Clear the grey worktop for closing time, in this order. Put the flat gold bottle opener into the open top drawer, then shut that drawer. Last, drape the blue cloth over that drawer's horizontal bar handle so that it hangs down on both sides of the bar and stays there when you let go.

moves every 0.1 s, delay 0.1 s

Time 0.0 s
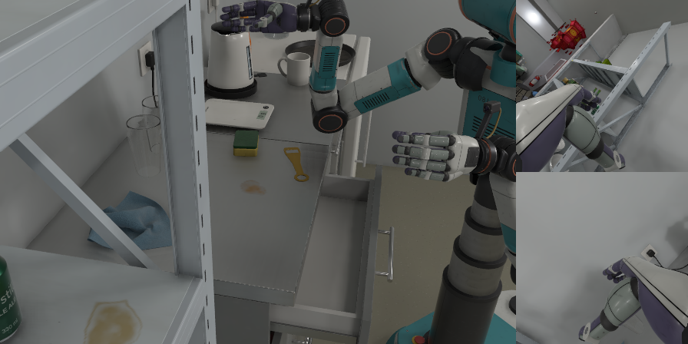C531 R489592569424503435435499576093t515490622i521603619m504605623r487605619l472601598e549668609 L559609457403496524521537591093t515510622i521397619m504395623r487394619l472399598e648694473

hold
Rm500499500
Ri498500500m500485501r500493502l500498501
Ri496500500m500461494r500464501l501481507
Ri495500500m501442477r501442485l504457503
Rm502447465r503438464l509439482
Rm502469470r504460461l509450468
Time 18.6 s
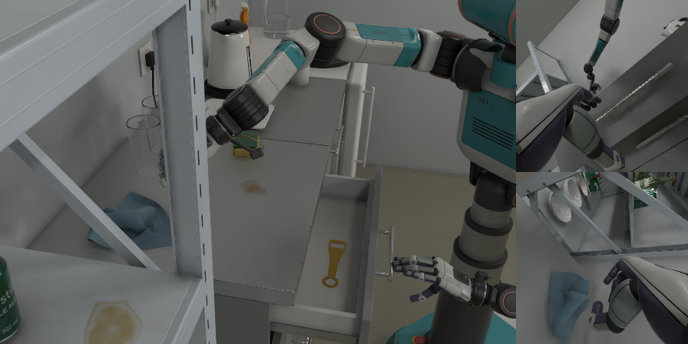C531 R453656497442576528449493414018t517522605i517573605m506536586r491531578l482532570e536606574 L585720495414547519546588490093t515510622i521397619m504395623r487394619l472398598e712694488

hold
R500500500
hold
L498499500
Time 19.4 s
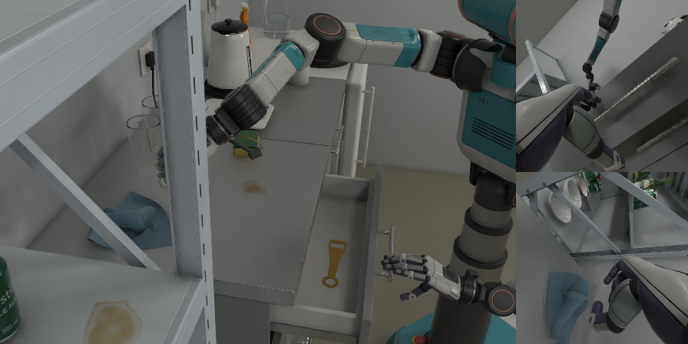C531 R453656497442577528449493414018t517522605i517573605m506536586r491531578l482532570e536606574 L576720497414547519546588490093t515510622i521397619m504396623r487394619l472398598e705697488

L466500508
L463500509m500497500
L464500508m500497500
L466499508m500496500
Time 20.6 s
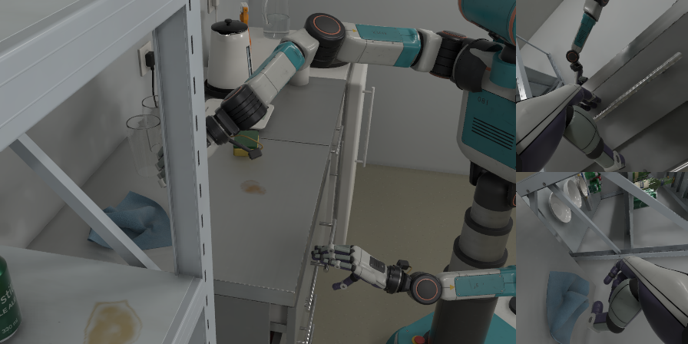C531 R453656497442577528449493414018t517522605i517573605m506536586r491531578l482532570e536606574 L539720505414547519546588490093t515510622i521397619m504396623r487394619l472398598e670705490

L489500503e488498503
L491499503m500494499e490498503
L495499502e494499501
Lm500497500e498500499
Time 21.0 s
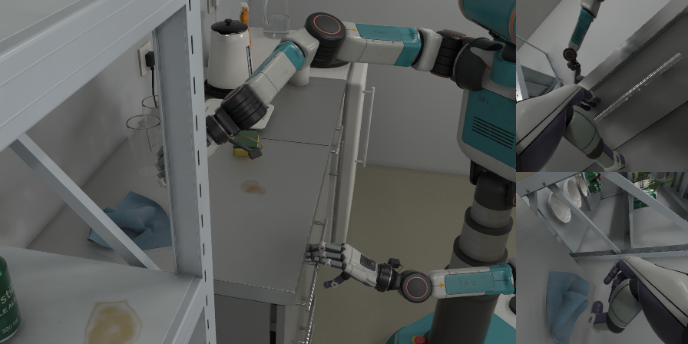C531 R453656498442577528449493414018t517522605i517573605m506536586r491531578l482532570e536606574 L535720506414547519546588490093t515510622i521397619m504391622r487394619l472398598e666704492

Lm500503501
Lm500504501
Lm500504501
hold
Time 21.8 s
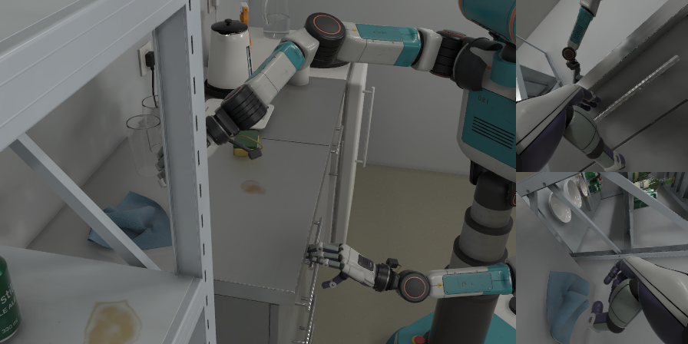C531 R453656497442577528449493414018t517522605i517573605m506536586r491531578l482532570e536606574 L534720506414547519546588490093t515510622i521397619m504395623r487394619l472398598e665704491

L495500502
L495500501
L495499501
L493500501
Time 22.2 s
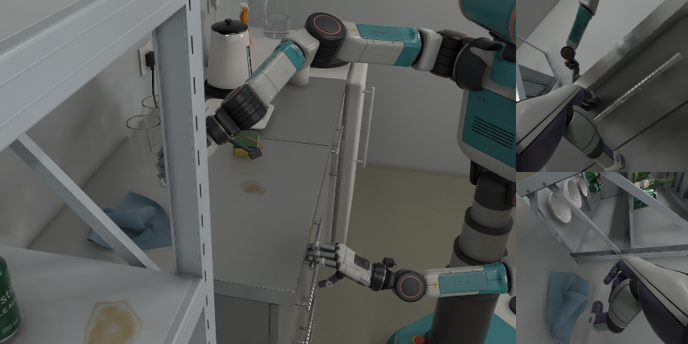C531 R454656497442576528449493414018t517522605i517573605m506536586r491531578l482532570e536606574 L532720507413546519545589490093t515510622i521397619m504396623r487394619l472398598e663704492

L500500500500500500500
hold
hold
hold
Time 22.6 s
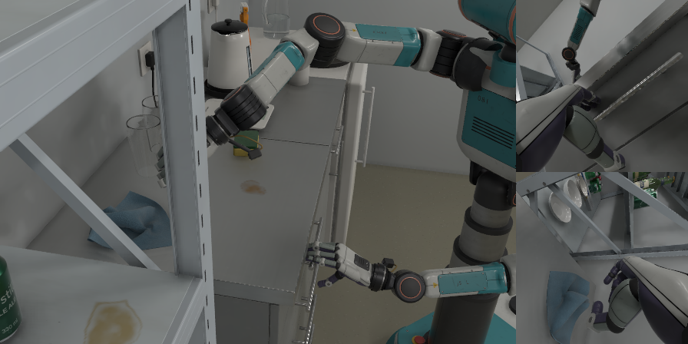C531 R453656497442577528449493414018t517522605i517573605m506536586r491531578l482532570e536606574 L532720507413546519545589490093t515510622i521397619m504396623r487394619l472398598e663704493

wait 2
L499500500500500499500m500498499
Rt500499501i500502503m500501502
Rt500494508i499510510m499508514r499502506l500501503
Rt500483515i500520514m498526530r497515529l498506517 Lm499498500
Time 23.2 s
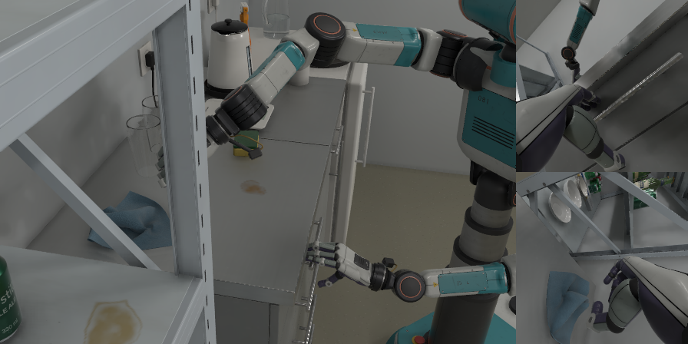C531 R453656497442577528449493414021t517521607i517576609m506538590r491532579l482532570e536606574 L532720507413546519545589490093t515510622i521397619m504395623r487394619l472398598e663704492

Rt497473515i503526510m498555534r494546543l492528533
Rt497474509i504520504m499556523r496562535l490553530
Rt500484503i504508501r497557514l492558514
Rt502492501i502504500m500522500r502531500l496544498
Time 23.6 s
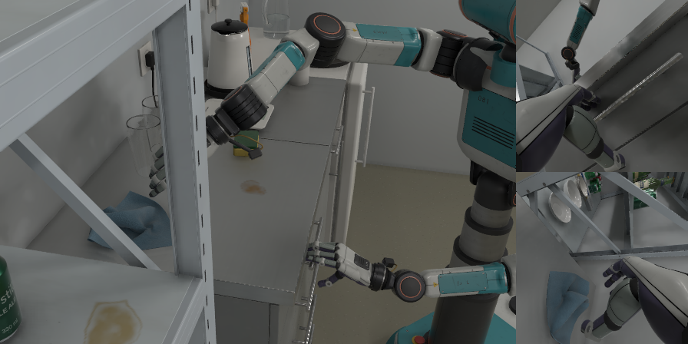C531 R453656497442577528449493414091t515492622i520602619m504595624r486589623l472578606e536606574 L532720507413546519545589490093t515510622i521397619m504396623r487394619l472398598e663704492

Rt502497500r502514497l500519495 Lm499497500
Rt498502500i501500500m500501499l500504498 L500500500
R497506499t498506500i500496502m500494500r500499499l500496502 L507500499
R494514497t498509500i500493502m500490500r500494499l500493503 L518500496
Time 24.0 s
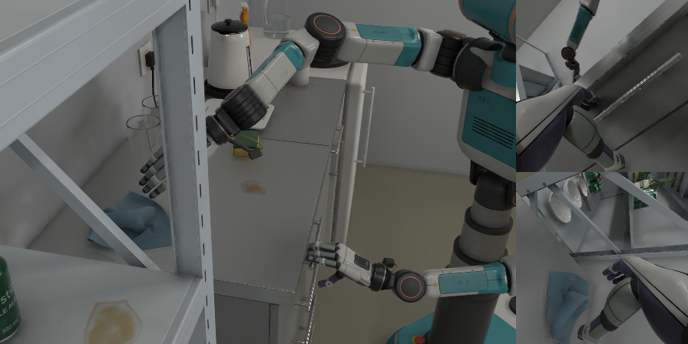C531 R453657497442577528449493414093t516493622i521602620m504601623r488602620l472596601e536607573 L533720507414546519545589490093t515510622i521397619m503393623r487394619l472398598e664704492

R490523494t499511500i500491503m500489500r500490500 L530499494500500498500m500501500
R487529492t500511500i500490502m500489500r500490500l501494502 L538495495499500495500m501502500
R487530492t500511500i500491502m500495500r500489500l500499500 L541492499498501491500
R489526493t500503500i500491501m500496500r500496500 L539489503497501486500
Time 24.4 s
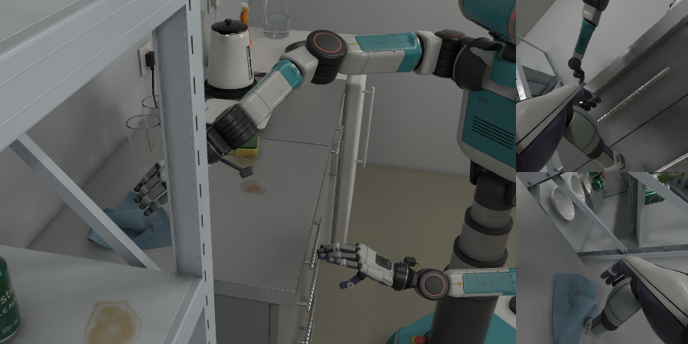C531 R448670494442577528449493414069t515505622i521590622m504589623r488590620l472589604e537617564 L549719505418554519552584488093t515510622i521397619m504395623r487394619l472398598e680702484

R491520495t500502500m500497500r500497500l500501500 L537488505496500484500
R493514497i500497500r500498500l500499501 L536487505496500485500
R496507499t500502500m500498500l500496502 L532489505497500486500
R499502499t500501500l500499501 L526492504498500488500
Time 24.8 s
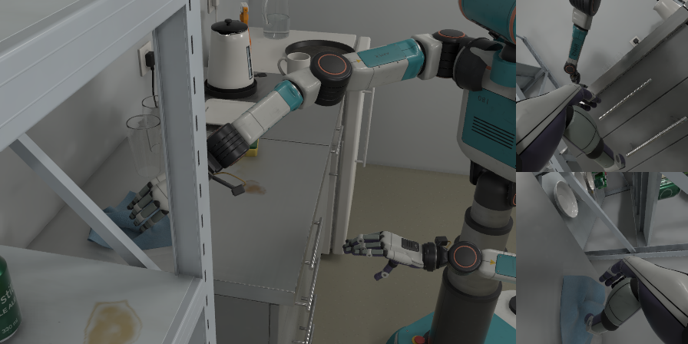C531 R445676493442577528449493414063t515508622i521585623m504586623r488586620l472589604e540624557 L566714507433573515571569484093t515510622i521397619m504395623r487394619l472398598e690691464

Rt500504500i500497501m500498500l500498501 L519494503498501491500
Rt500501500i499500500m500499500 L513495503499501494500
Rt500502500i500499500 L507497502499500497500
Rt500506500i500497500m500499500 L502499500499500499500
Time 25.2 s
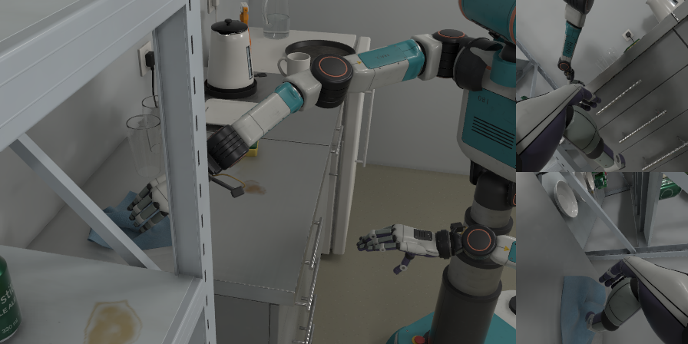C531 R444676492442577528449493414059t515510622i521584623m504585623r488586620l472587605e540625557 L572713508440579513577561483093t515510622i521397619m504395623r487394619l472398598e692686457

hold
Rt500499500i500502500m500501500
hold
R502504502
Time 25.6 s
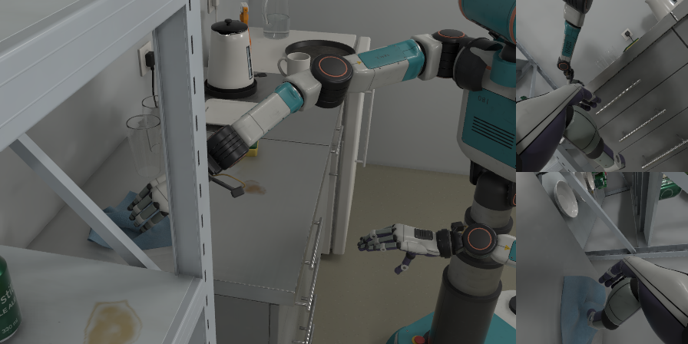C531 R444676492442577528449493414057t515512622i521584623m504585623r488586620l472587605e540625557 L572713507441579513577561482093t515510622i521397619m504395623r487394619l472398598e691686457

R504511505501500500500
R504515505i500501500
R503517504
R502515502
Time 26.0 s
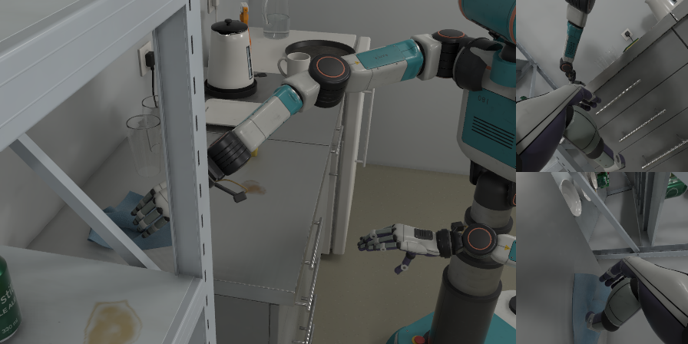C531 R446683494442576529449493414060t515510622i521586623m504585623r488586620l472587605e539626560 L572713508441579513577561482093t515510622i521397619m504395623r487394619l472398598e691686457

R500511501i500501500
R500506500
hold
hold
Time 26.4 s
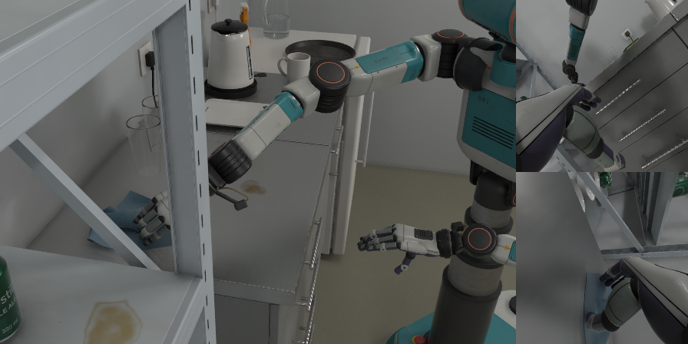C531 R446686494442576529449493414061t515510622i521587623m504585623r488586620l472587605e540629559 L572713508441579513577561482093t515510622i521397619m504395623r487394619l472398598e691686457

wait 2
R499501500
R499502501
R499502501
R498502502t502503500i500501500m500499500r500498500l500498501
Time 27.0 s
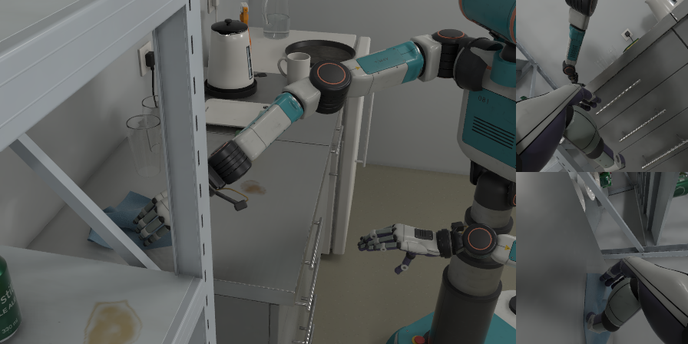C531 R446686494442576529449494414061t514510622i521587623m504585623r488586620l472587605e540629558 L572713508441579513577561482093t515510622i521397619m504395623r487394619l472398598e691686457

Rt502508499i500498500m500498499r500496500l500496501
hold
R499502501
Rm500499500r500498500
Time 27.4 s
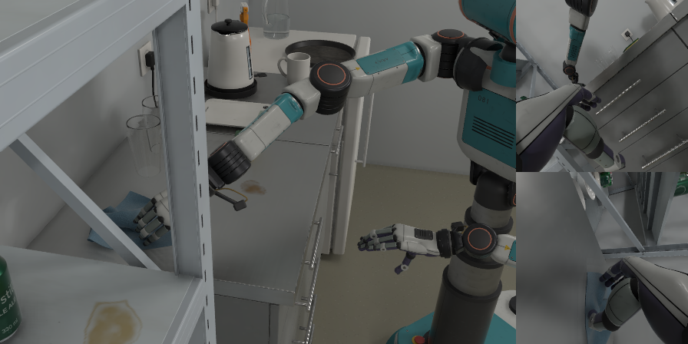C531 R445687495442576529449494414054t513515621i521585623m504583622r488582620l472583606e540629558 L572713508441579513577561482093t515510622i521397619m504395623r487394619l472398598e691686457

Rt502502500l500499500
Rt502500501
R499502500r499498500l500498500
R498503501
R498504502t502499500m500499500
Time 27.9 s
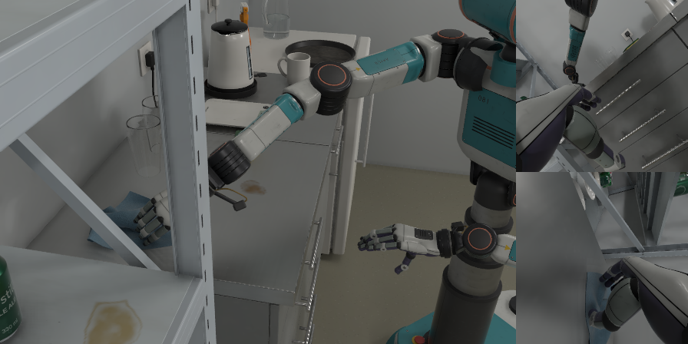C531 R445687495442576529449494414053t513516622i521585623m504583622r487580620l472581606e541630557 L572713507441579513577561482093t515510622i521397619m504395623r487394619l472398598e691686457

hold
hold
R499504501t503508499i500496500m500497500
Rt504523495i500487500m500493499
R499504501t506538487i500478498m500488498
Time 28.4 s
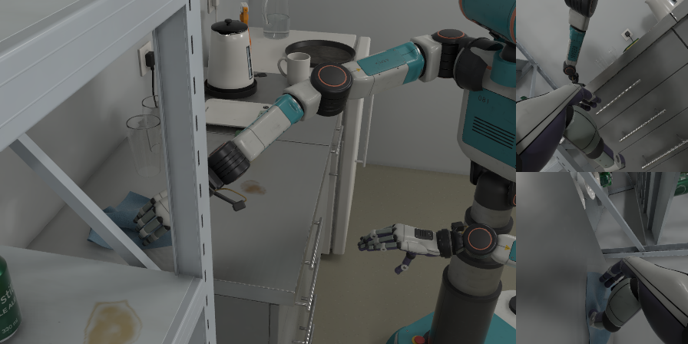C531 R445687495442576529449494414049t513517621i521583623m504581622r487579620l472580606e541630557 L572713508441579513577561482093t515510622i521397619m504395623r487394619l472398598e691686457

R499504501t506538484i500476497m500487497r500498500l501499501
R500505502t504528486i500474494m500485497r500495500l501496501
R500505502t502514494i500479494m500487497r500492500l500492501
R500506502t501508498i500481494m500489498r500490500l500490501
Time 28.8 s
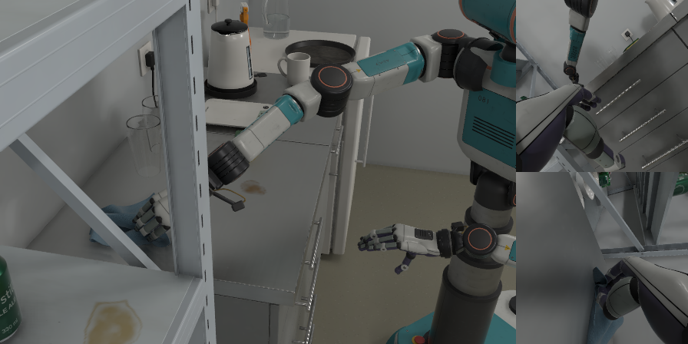C531 R444687495441576528449492414000t518555608i520566622m504564619r487576620l473578607e541631557 L572713508441579513577561482093t515510622i521397619m504395623r487394619l472398598e691686457

Rt501509498i501480494m500493499r500489500l500489501
Ri501479494m500495500
Rt502510496r500494500l500494500
Rt502511495i500477493m501497500r500496500l500496500 L500500500
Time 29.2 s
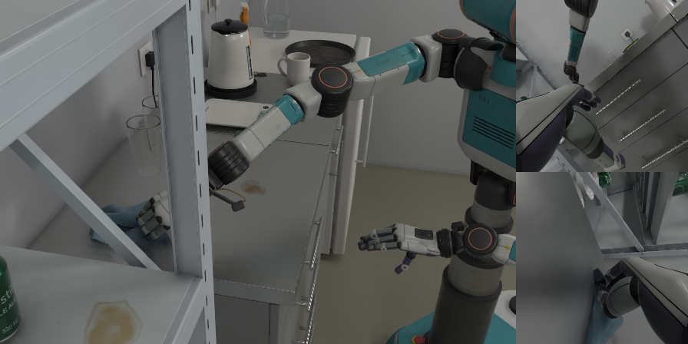C531 R444687495441576528449492414000t518555610i520567622m504555618r487565620l472567608e541631557 L572713508441579513577561482093t515510622i521397619m504395623r487394619l472398598e691686457

R500507502t502513494i500476493m501497500r500496500l500496500
Ri499475492
Rt502514493i499474492m500497500r500498500l500498500
Rt502515491i499473491m500496499r500497500l500497500
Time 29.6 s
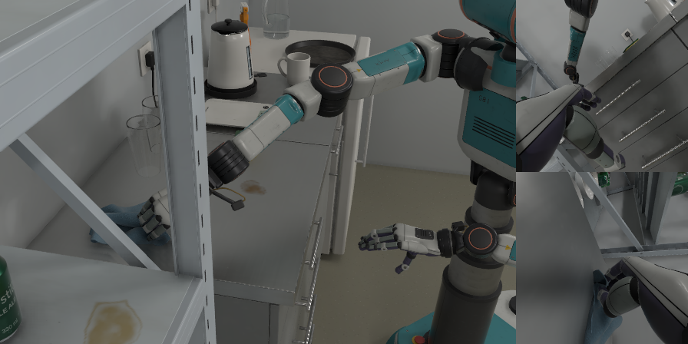C531 R444687495441576528449492414000t517556611i520567623m505553619r487560620l472562608e541631557 L573713508441579513577561482093t515510622i521397619m504395623r487394619l472398598e692686457

Rt503515491i500472491
Rt503516490m500496498r500497500l500497500
R503509500t503516490i496472491m500496499
R501505501
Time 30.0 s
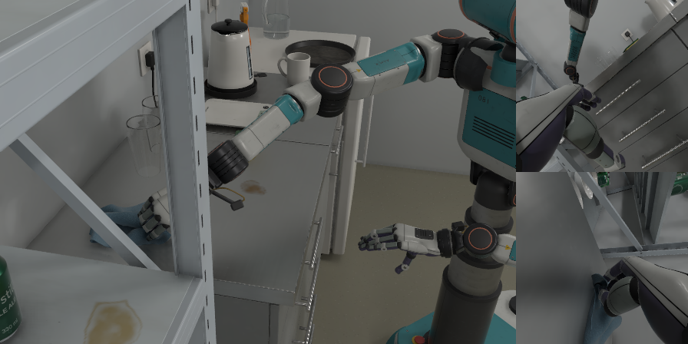C531 R444686495441576528449492414000t516556612i521567623m505551619r487557620l472559608e541631557 L573713508441579513577561482093t515510622i521397619m504395623r487394619l472398598e692686457

R500502502t505517489i500470490r500498500l500499500
R500498502t506519488m500495498l500498500
R501495501t505519487i502469490
R501493500r500499500
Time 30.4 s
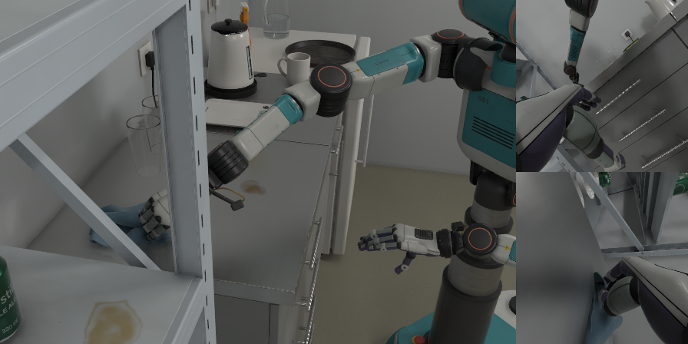C531 R444686495442576528449493414000t517556613i521567623m504549619r487555620l472557608e540630558 L572713508441579513577561482093t515510622i521397619m504395623r487394619l472398598e691686457

R500487500t503517489i499470490r500499500l501499500
R500482501t503511494i501474492m501500500r500498500
R500478501t502504499i502479495m500503502l500499500
R500477500t502501501i502481496
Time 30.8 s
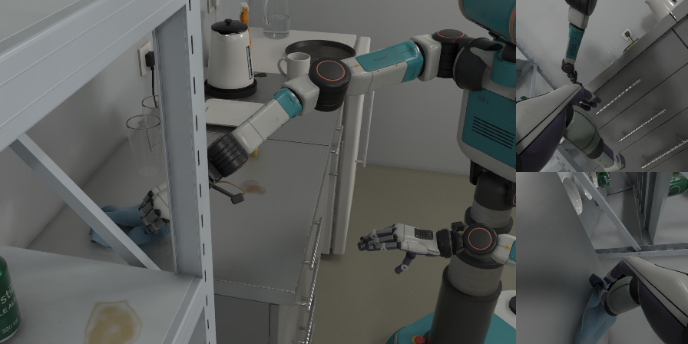C531 R444680495442576529449493414000t516556613i520567623m504548618r487554620l473556607e539625560 L572713508441579513577561482093t515510622i521397619m504395623r487394619l472398598e691686457

R500476500m500503502
R501478500
R500486500
hold
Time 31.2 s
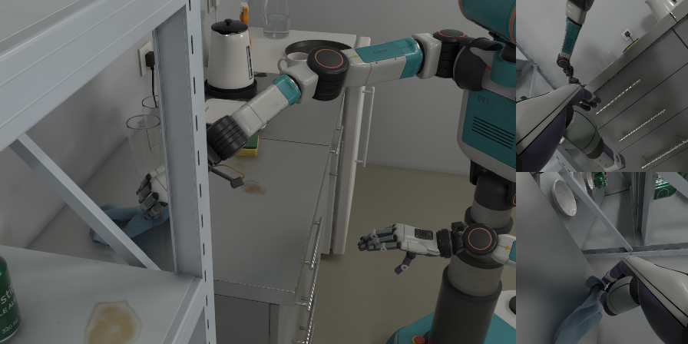C531 R444670495442576528449493414000t517553615i522565623m505549620r487553620l472556607e538621562 L572713508441579513577561482093t515510622i521397619m504395623r487394619l472398598e691686457

hold
hold
R503489501497502499500
R506478502494505497500
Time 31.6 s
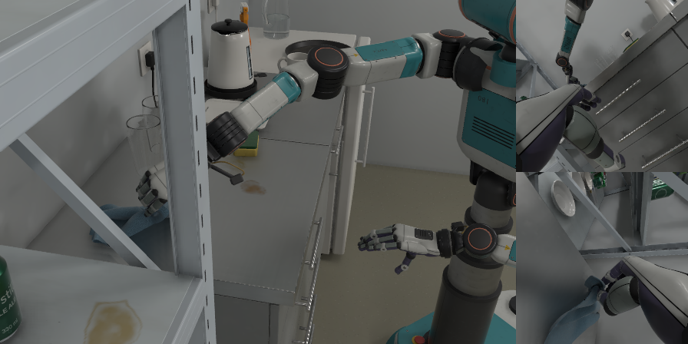C531 R444670495442577528449493414000t517553615i522565623m505550620r487553620l472556607e538620563 L572713508441579513577561482093t515510622i521397619m504395623r487394619l472398598e691686457

R508467504492507496500t501506497i498483495m500501500e496476514
R510460505490508495500t501505498i499484496e497471518
R513456506488510494500t501506497i499483495
R516457505487510493500t501505498i499483496
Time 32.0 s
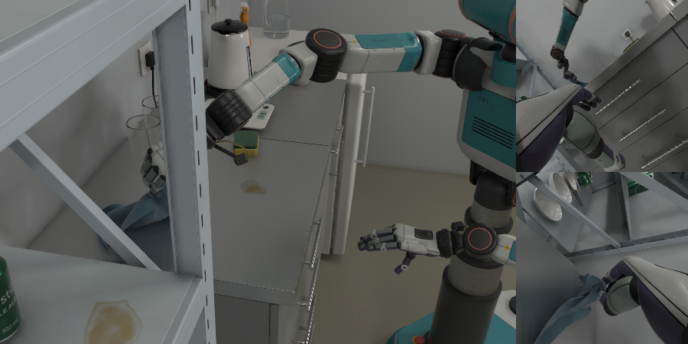C531 R448655496450584523439485422000t517553615i522565623m505549619r487553620l472556607e536608571 L572713508441579513577561482093t515510622i521397619m504395623r487394619l472398598e691686457

R521460506487510493500t501506497
R526464506488510494500t501510495i498480495m500499500
R532469507488511494500t502514492i498478493m500499499
R536472508488511493500t503517489i498476492m500498499e502481527
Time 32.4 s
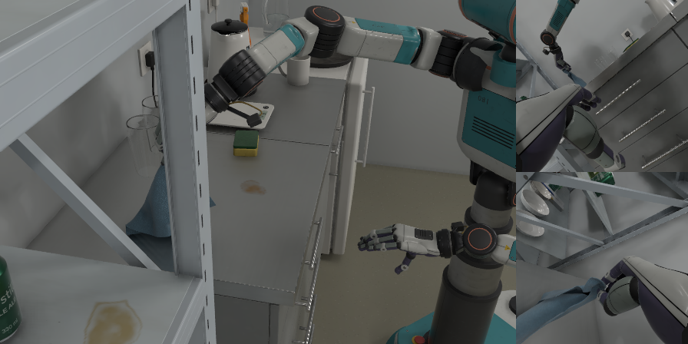C531 R459638499462591512426477437000t517553615i522564623m505549619r487553620l472556607e536599582 L572713508441579513577561482093t515510622i521397619m504395623r487394619l472398598e691686457

R539474508488510493500t504520486i498473491m500497498e503482527
R540475508488510494500t505523483i498471489m500496497e504484526
R541476508488510494500m500496498e504487523
R541477508488510493500e505487520
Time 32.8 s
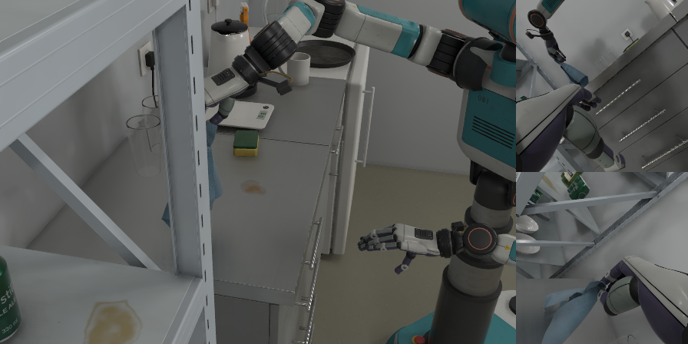C531 R477626502471596499415474455000t517554615i523564623m504548618r487553620l472556607e537592594 L572713508441579513577561482093t515510622i521397619m504395623r487394619l472398598e692686457

R540478508488510493500
R541479508488510493500
R543483508488510493500
R544488508488510493500
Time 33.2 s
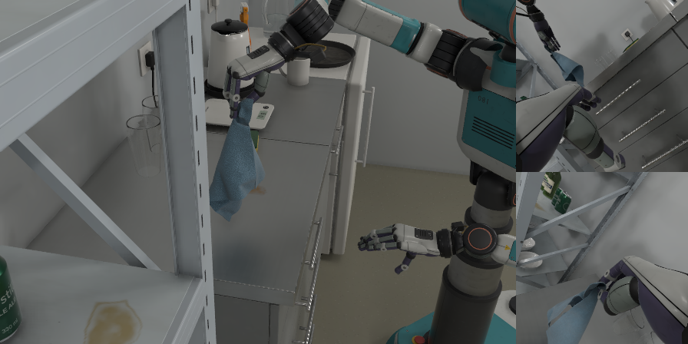C531 R495617505479597484407476474000t516555615i524563623m504547618r487553620l472556607e540588602 L572713508441579513577561482093t515510622i521397619m504395623r487394619l472398598e691686457

R544492508488511493500l500499500e505492512
R545496508488511493500e505492511
R547499508488510493500
R547502508488510493500
